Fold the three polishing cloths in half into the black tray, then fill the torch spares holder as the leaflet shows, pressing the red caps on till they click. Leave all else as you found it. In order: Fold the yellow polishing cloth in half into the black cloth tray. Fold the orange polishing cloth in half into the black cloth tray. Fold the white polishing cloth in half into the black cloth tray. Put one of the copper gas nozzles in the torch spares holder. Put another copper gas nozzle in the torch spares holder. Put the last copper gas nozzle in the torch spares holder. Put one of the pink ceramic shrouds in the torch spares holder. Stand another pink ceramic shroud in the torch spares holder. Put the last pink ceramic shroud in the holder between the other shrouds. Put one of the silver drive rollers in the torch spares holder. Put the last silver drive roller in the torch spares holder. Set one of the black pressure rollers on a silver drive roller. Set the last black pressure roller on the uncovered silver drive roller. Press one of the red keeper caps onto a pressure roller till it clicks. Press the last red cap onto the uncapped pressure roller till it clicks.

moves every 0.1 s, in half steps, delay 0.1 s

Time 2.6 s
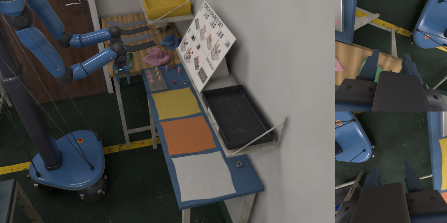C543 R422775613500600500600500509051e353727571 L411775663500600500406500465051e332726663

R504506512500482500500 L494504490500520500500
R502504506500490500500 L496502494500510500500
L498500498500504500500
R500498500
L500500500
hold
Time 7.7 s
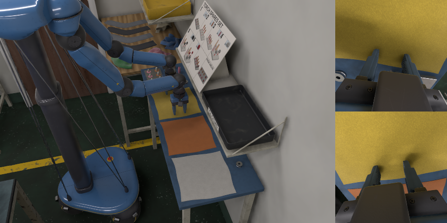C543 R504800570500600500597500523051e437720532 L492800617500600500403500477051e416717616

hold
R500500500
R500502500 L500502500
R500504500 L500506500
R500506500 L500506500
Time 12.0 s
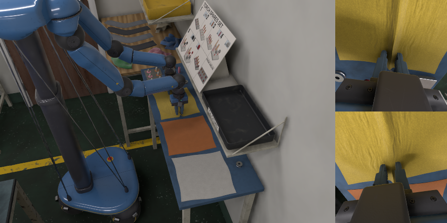C543 R503801570500600500597500524020e437720532 L492801617500600500403500477020e416717616

L500506500
R502506500500500500495 L500506500498500500494
hold
L500508502
hold
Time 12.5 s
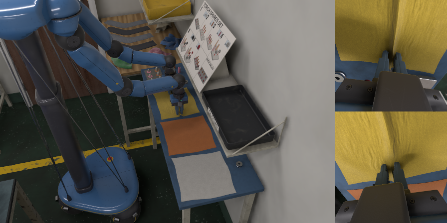C543 R503801570500600500597500524015e437720532 L492801617501600500403501477015e416717616

R502508500500500500494 L500506502500500502495
hold
L500508502500500500500
R500506500
R500506500500500500497 L500506500500500500497
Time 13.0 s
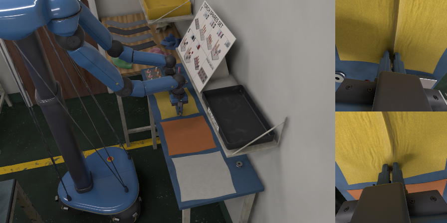C543 R503801570500600500597500524010e437720532 L492801617500600500403500477010e417717616

hold
R498506498500500502503
L500508502
R500508498500500500495
L500506502
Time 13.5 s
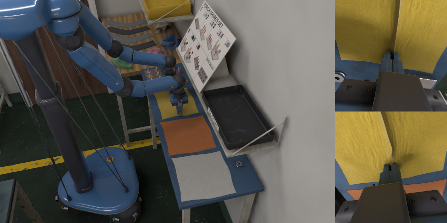C543 R504801570500600500597500524004e437720532 L492801617500600500403500477006e416717616

hold
hold
R498506498
hold
R498508498
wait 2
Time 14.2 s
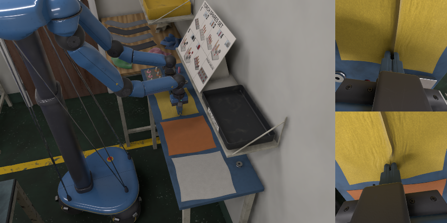C543 R504801570501600501597499524002e436720532 L492801617500600500403500477005e416717616

R498508498498500502500
hold
hold
L500508502
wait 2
L500506502
R498510498
hold
R498508498
hold
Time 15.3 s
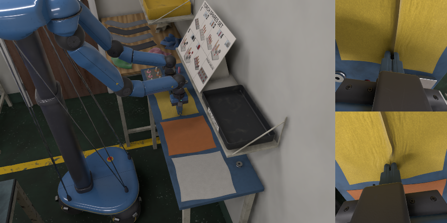C543 R504801570501600500597499524002e437720532 L492801617500600500403500477005e416717616

hold
L500508500
hold
L500506502
hold
hold
hold
hold
hold
hold
L500508500
hold
hold
L500506502
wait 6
R498510498 L500508500
hold
R498508498 L500506502
hold
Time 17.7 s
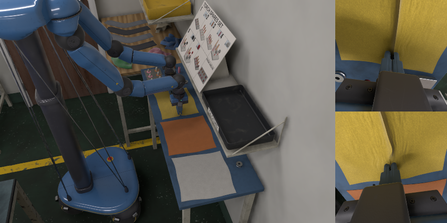C543 R504801570501600500597499524002e437720532 L492801617500600500403500477005e416717616

hold
hold
hold
L500508500
hold
hold
L500506502
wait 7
R498500498500500496500 L500498500502500496500
R498490498502500492500 L500488500502500490500
R498474498504500486500 L498474500504500486495
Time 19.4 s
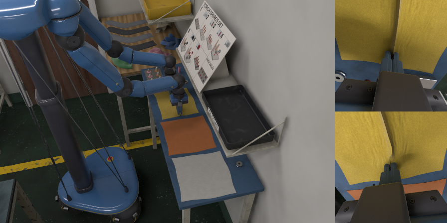C543 R504801570502600500597498524002e436720532 L492800617502600500403502477004e415718615

R494458498504500480500 L494460500506500482500
R488452496504500478500 L490452496506500478500
R486450496506500480500 L486450496506500478500
R488450496506500480500 L488450498506500480500
R490450498504500480500 L490450498504500480500
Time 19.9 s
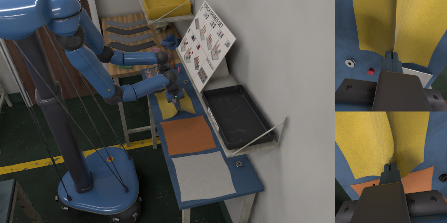C543 R502790570518598504595481523002e423726525 L490790617519598505405519477002e400725614

R492450498504500480500 L492450496504500480500
R492450496506500480500 L492450498506500480500
R492450496506500480500 L492450498506500480500
R492450498504502482500 L492450498504500482500
R492448498504500482500 L494448498504500482500
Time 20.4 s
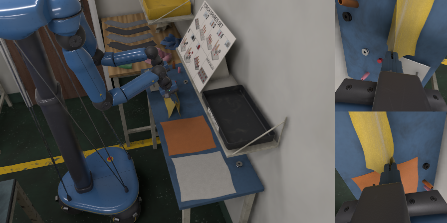C543 R499776569537593509590462522002e411729519 L488776616537592509410538478002e387729614

R494448498504500482500 L494450498506500482500
R496450498504500482500 L494450498506500482500
R496450498504500482500 L496450498504500482500
R496462498504500486500 L496460498502500486500
R496476500502500492500 L496474500502500492500
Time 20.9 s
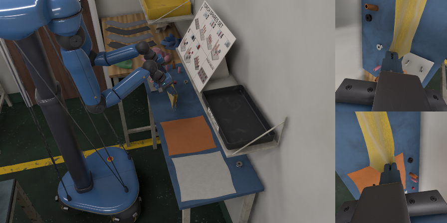C543 R498762568552585512582447520002e404730515 L486761616552584513418554480002e378730614

R500488500502500496500
R502496500 L502498500
hold
hold
hold
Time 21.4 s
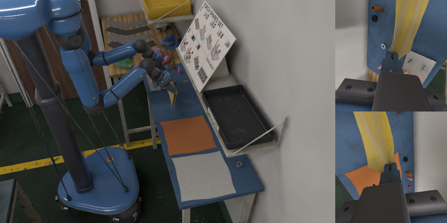C543 R497758568555582513580443519002e403730514 L486758616555582513420557481002e376730614

hold
hold
hold
hold
hold
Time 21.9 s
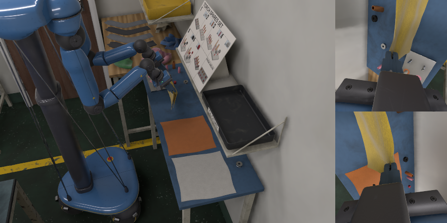C543 R497758568555582513580443519002e403730514 L486758615555582513420557481002e377730614

hold
hold
hold
hold
hold
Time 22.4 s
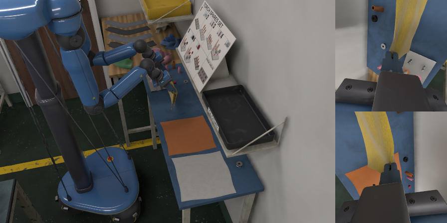C543 R497758568555582513580443519002e403730514 L486758615555582513420557481002e377730614

hold
hold
hold
hold
hold
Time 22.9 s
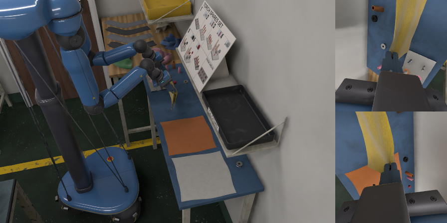C543 R497758568555582513580443519002e403730514 L486758616555582513420557481002e377730614

hold
B500497500
B500491500
B499483500
B499475500
